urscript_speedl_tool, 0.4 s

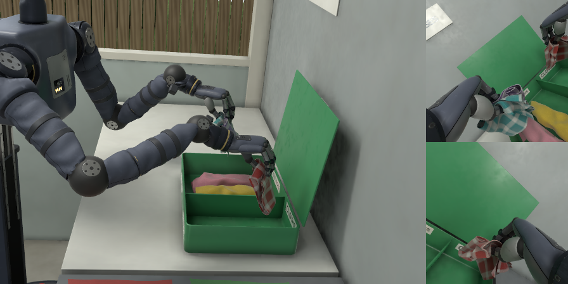R 193 614 1279, 52 86 3, 85 -52 5, 0, tips 15 36 125, 23 51 126, 4 51 127, -13 47 121, -28 49 109. L 91 595 1581, 48 87 -13, -84 50 22, 3, tips 16 -33 126, 22 -52 126, 3 -51 126, -13 -49 122, -28 -49 110. Base. Camera 832, 3 39 92, 100 -8 0

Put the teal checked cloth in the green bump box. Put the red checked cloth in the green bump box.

speedl(in_tool([0.013, 0.041, 0.098, 0.02, 0.04, -0.04]), a=5) # right
rq_move(255) # right
set_thumb([0.000, 0.000, 0.000]) # right
set_index([0.000, 0.000, 0.000]) # right
set_middle([0.000, 0.000, 0.000]) # right
set_ring([0.000, 0.000, 0.000]) # right
set_little([0.000, 0.000, 0.000]) # right
speedl(in_tool([0.000, 0.000, 0.000, 0.00, 0.00, 0.00]), a=5) # left
rq_move(255) # left
set_thumb([0.000, 0.000, 0.000]) # left
set_index([0.000, 0.000, 0.000]) # left
set_middle([0.000, 0.000, 0.000]) # left
set_ring([0.000, 0.000, 0.000]) # left
set_little([0.000, 0.000, 0.000]) # left
set_base([0.000, 0.000, 0.000])
